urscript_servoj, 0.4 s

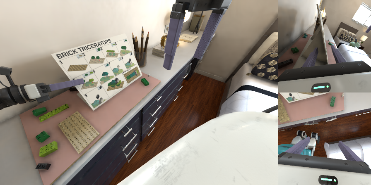R joints -5 126 39 110 -44 102 -140, 314 -308 302, 0 0 -100, 0 -100 0, 128. L joints 68 40 -69 77 142 -46 -43, 596 28 151, 20 -95 -23, -82 -29 50, 60. Torso joints 268. Base. Camera 140 -41 440, 61 -36 -71, -50 -86 0
servoj([-0.0868, 2.2055, 0.6791, 1.9207, -0.7665, 1.7797, -2.4466]) # right
rq_move(0) # right
servoj([1.1856, 0.6962, -1.2082, 1.3490, 2.4738, -0.8064, -0.7540]) # left
rq_move(136) # left
set_torso([0.268])
set_base([0.000, 0.000, 0.0000])

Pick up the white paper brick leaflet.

servoj([-0.0868, 2.2047, 0.6787, 1.9217, -0.7671, 1.7790, -2.4465]) # right
servoj([1.1737, 0.6402, -1.1990, 1.3377, 2.4220, -0.7671, -0.7207]) # left
set_base([0.000, 0.000, 0.0004])
